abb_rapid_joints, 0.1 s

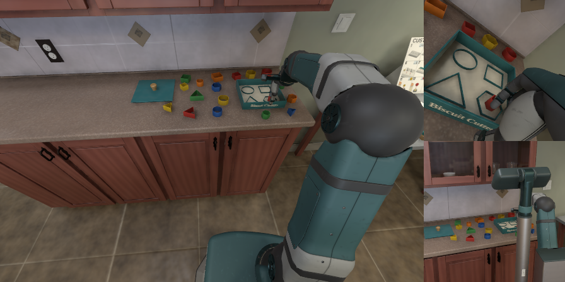R joints 3 19 91 32 4, 669 -11 980, 2 4 -100, 99 -10 1, 26, tips 15 19 125, 15 75 126, 6 44 74. Torso joints 478. Base. Head 6 50. Camera 17 181 1426, 64 7 -76, 11 -99 0
MoveAbsJ [2.6,18.8,91.0,32.4,4.1], vmax, fine, tool0;
g_MoveTo 25.7;
Set_thumb [15.0,18.7,124.6];
Set_index [15.0,75.1,125.8];
Set_middle [6.5,43.7,74.4];
Set_torso [478.1];
Set_base [0.0,0.0,0.0];
Set_head [6.1,49.7];

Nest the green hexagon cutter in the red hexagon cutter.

MoveAbsJ [2.5,13.4,98.8,29.7,13.0], vmax, fine, tool0;
g_MoveTo 25.9;
Set_thumb [15.1,18.9,124.7];
Set_index [15.0,74.7,125.8];
Set_middle [6.4,43.7,74.5];
